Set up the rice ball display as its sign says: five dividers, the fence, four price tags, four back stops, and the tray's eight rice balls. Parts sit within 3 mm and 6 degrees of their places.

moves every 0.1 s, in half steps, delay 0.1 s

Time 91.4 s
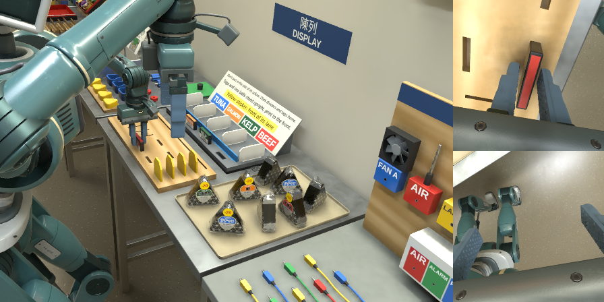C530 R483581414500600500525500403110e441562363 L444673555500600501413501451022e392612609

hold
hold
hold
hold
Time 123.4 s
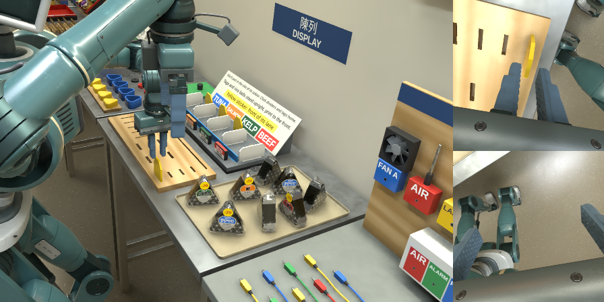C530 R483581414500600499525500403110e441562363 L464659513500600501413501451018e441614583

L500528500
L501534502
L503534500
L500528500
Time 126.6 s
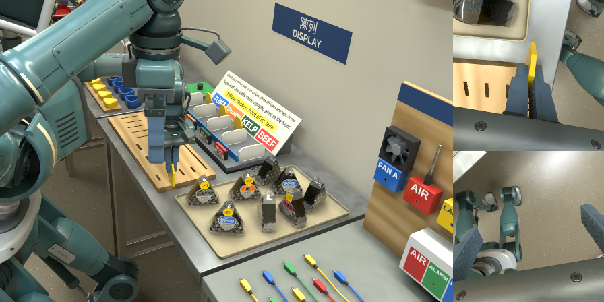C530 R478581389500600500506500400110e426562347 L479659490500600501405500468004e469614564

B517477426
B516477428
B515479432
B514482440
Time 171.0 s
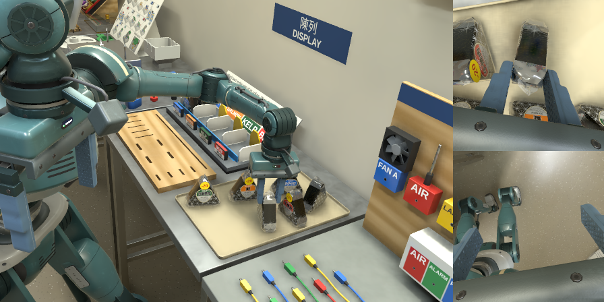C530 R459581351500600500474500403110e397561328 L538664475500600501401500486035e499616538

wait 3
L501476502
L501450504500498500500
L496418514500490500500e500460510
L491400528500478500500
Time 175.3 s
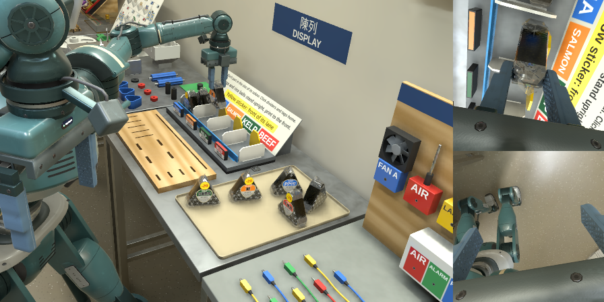C530 R459581351500600500474500403110e397561328 L502643604500600499587501550035e432602581

L501520502
L500536500
L500548500
L500550500
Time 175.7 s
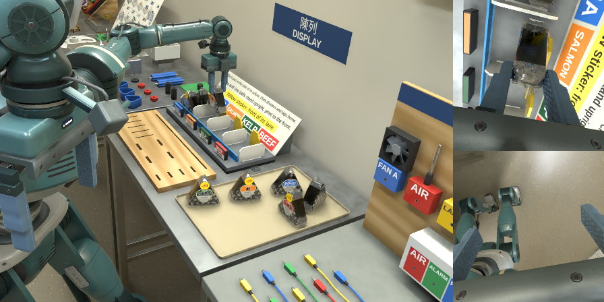C530 R459581351500600500474500403110e397561328 L502650604500600499587501550035e431602581

L500544500
L500534500
L500526500
L500518500
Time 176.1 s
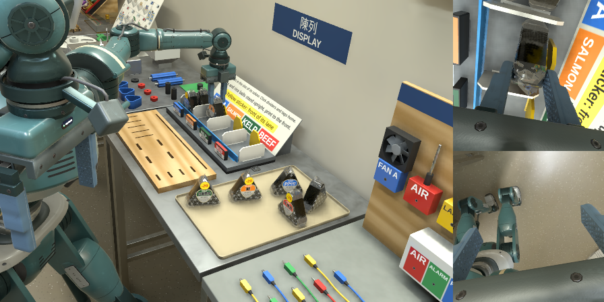C530 R459581351500600500474500403110e396561328 L502658604500600499587501550035e431602581

L500510500
L500504500
hold
hold
L500502500500500500503
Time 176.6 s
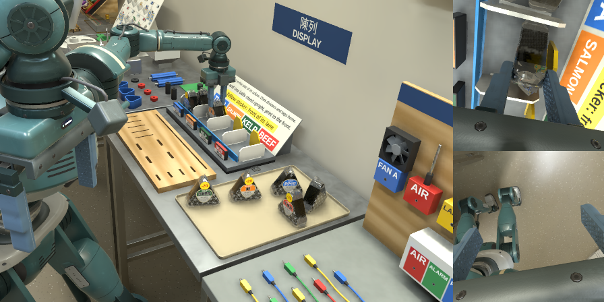C530 R459581351500600500474500403110e397561328 L502659604500600499587500550035e431602581

hold
hold
hold
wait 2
L500492500
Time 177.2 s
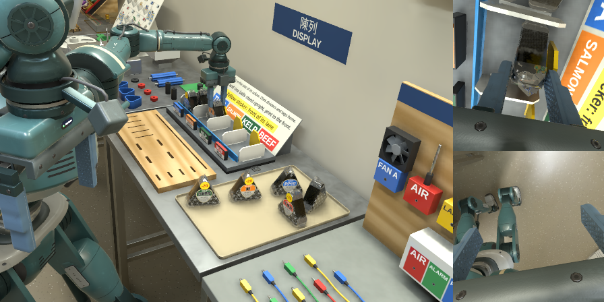C530 R459581351500600500474500403110e397561328 L502660604500600499587500550038e431602581

L500476500
L501462494500502500500
L503456485500508500500
L509460460500520500500e501508502
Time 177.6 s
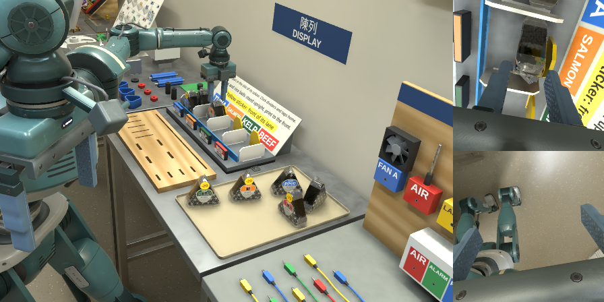C530 R459581351500600500474500403110e396561328 L502653602500600499588500548038e431602581

L516470428500538500500e503508500
L524480399500552500512
L527488381500560500500
L528496372500566500500
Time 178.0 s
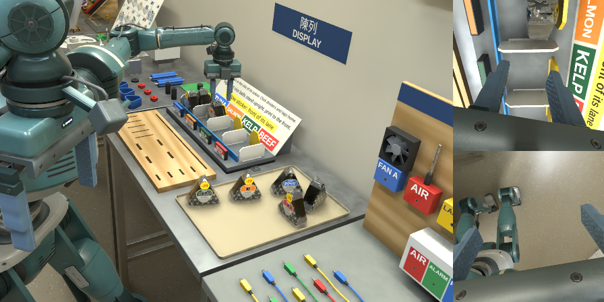C530 R459581351500600500474500403110e397561328 L507648583500600500599500515050e432602581

L529500371500568500500
L528504372498566501500
L529508371498566501500
L529510371498566501500
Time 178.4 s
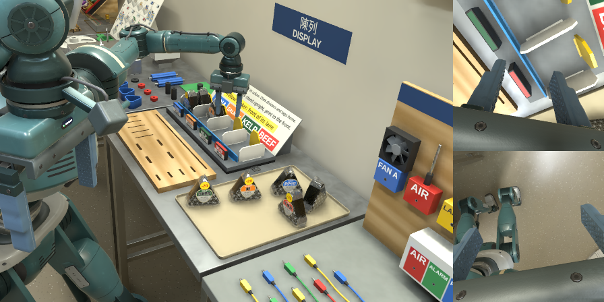C530 R459581351500600500474500403110e397561328 L513648556500600500594500466050e442602580

L529510371500566500500
L528510372500566500500
L529512374498566501500
L528516375498564501500
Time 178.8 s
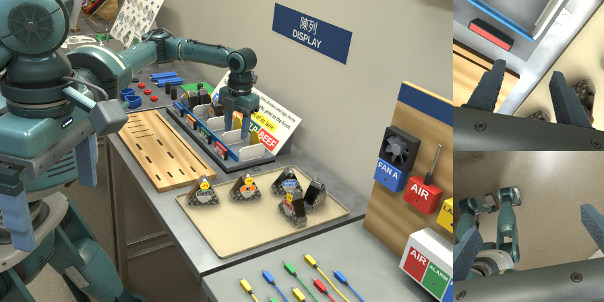C530 R459581351500600500474500403110e396561328 L519651529499600501567501426050e461603575

L528516379499562498500e593506453
L524516393499554498500e582502452
L521514411499546498500e566502454
L514514435498534501500e548504464
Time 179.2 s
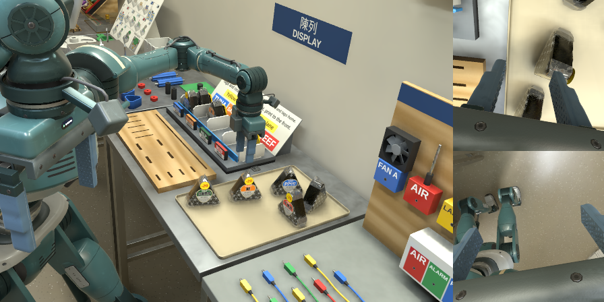C530 R459581351500600500474500403110e397562328 L524654506500600501532501405050e478605565

L509514457498522501500
L504510476499512498500
hold
L502500499500500500500
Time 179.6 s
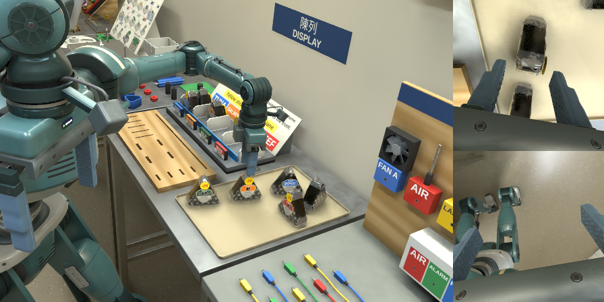C530 R459581351500600500474500403110e397561328 L525656499500600500521500402050e483605561

L501500502
hold
L500506500500498500497
L500518500
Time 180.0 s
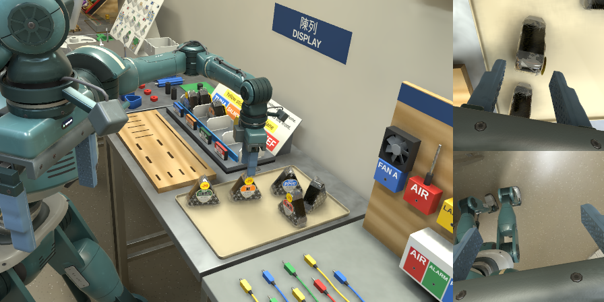C530 R459581351500600500474500403110e397561328 L525656499500600500521500402047e483605561

L500528500500498500497
L500530500500498500500
L500526500
L502520499
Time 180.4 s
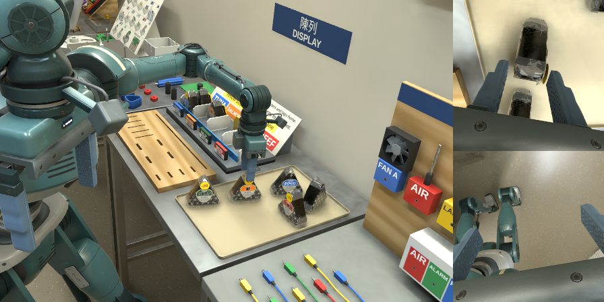C530 R459581351500600500474500403110e397562328 L525662499500600501523501403044e483607561

L502512499
hold
hold
L500500500500500500497
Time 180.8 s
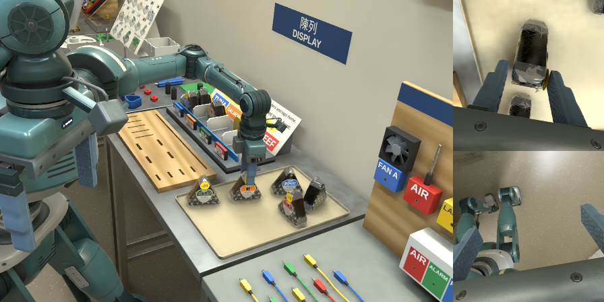C530 R459581351500600500474500403110e397562328 L525664499500600501523501403044e483608561

hold
L500500500500500500497
hold
L500500500500500500497
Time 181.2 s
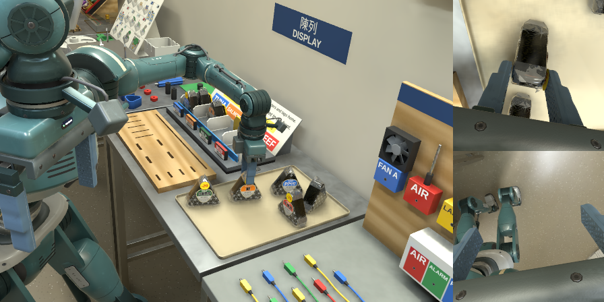C530 R459581351500600500474500403110e397562328 L525664499500600501523501403038e483608561

hold
L500500500500500500497
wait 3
L498478504
L496458514500504500500
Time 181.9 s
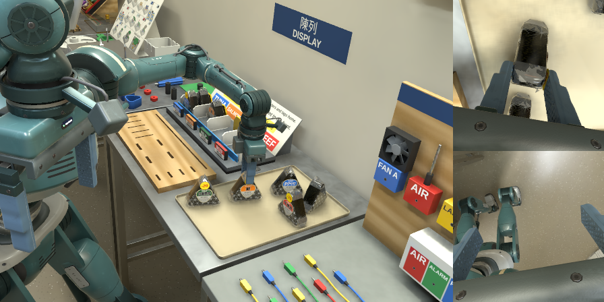C530 R459581351500600500474500403110e397562328 L525663500500600501523501403035e483607561

L487440541500516500500
L475436571500526500500
L465442597500536500500
L461456611500542500500
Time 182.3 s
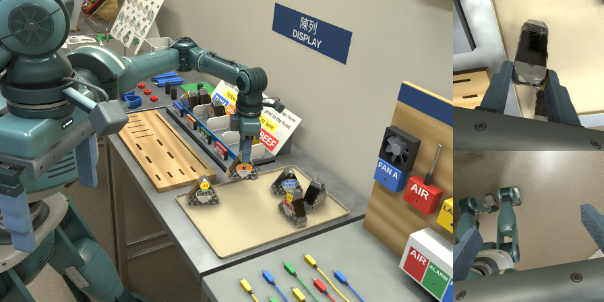C530 R459581351500600500474500403110e397562328 L521650513500600500505500400035e472604569

L459466618500544500500
L459472621500544500500
L459478621501546502500
L460482622501546502500
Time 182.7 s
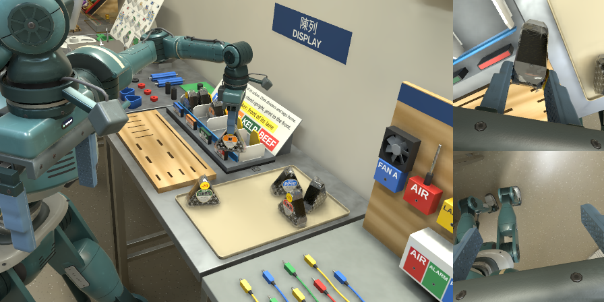C530 R459581351500600500474500403110e397562328 L512644539500600500473500404035e450603579

L458486624500546500500e410504516
L458488624500548500500e416508511
L458490624500548500500e427506505
L460492622503546500500e436502503
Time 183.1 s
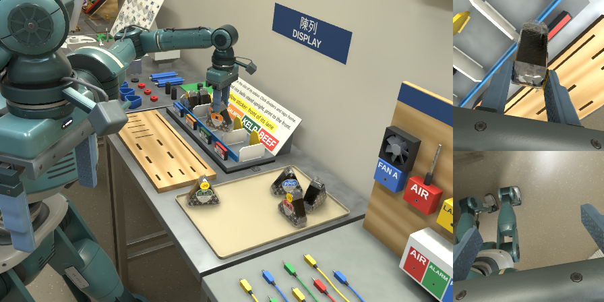C530 R459581351500600500474500403110e397562328 L503642565500600499442499418035e432604581

L459496621503546500500e446502497
L459500615500546500500e457494494
L465504603500540500500e469486497
L473504584502532499500e476486496
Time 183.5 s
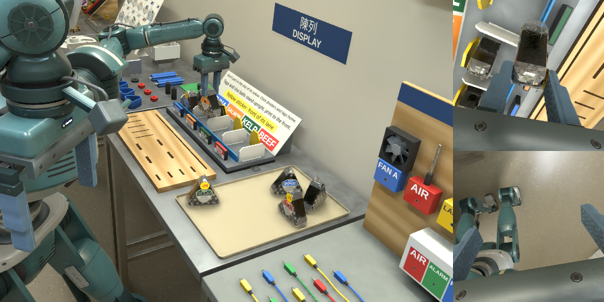C530 R459581351500600500474500403110e396561328 L495642589500600498420499440035e422602581

L482506558503522500500
L490508536503514500500
L497506515500508500500
hold
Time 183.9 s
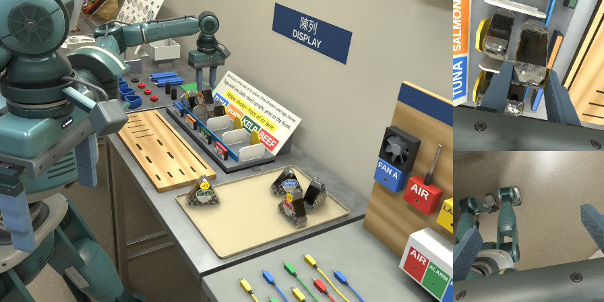C530 R459581351500600500474500403110e397562328 L492643598500600499413499450035e420601580

L500500500
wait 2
L502508499
L502520499
L500536500
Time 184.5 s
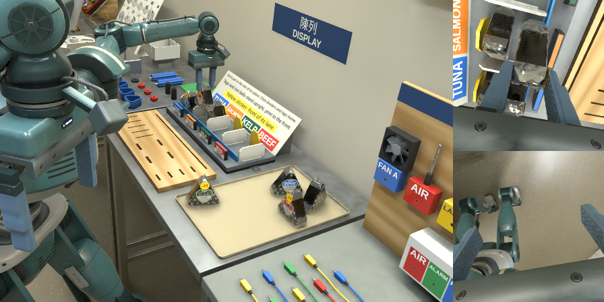C530 R459581351500600500474500403110e397562328 L492645598500600499413499450035e420602580

L500548500
L500550500502500499500
L500544500
L500534500
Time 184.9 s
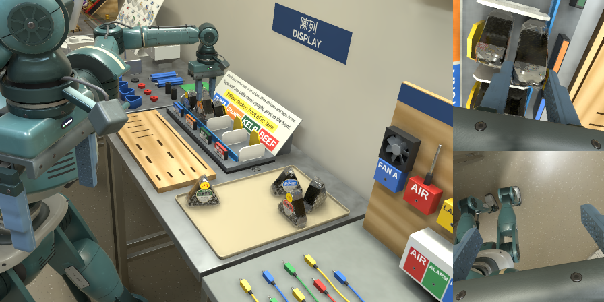C530 R459581351500600500474500403110e397562328 L492654598500600499413500450035e419602580

L501526502
L501516502
L500510500
hold
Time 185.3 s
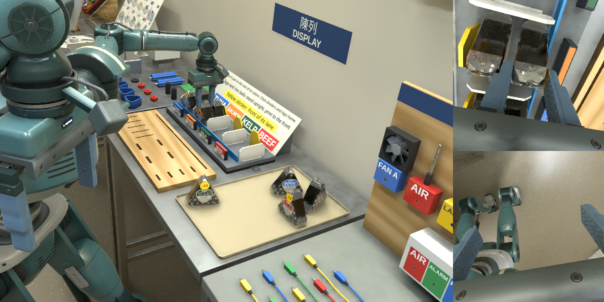C530 R459581351500600500474500403110e397562328 L492660598500600500413500450035e419602580

L500502500
hold
hold
L500500500
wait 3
L500500500500500500503
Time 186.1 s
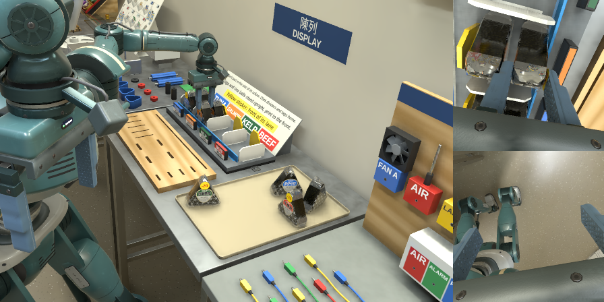C530 R459581351500600500474500403110e397562328 L492660598500600500413500450036e419602580

hold
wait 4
L500496500
L500484500
L499472498
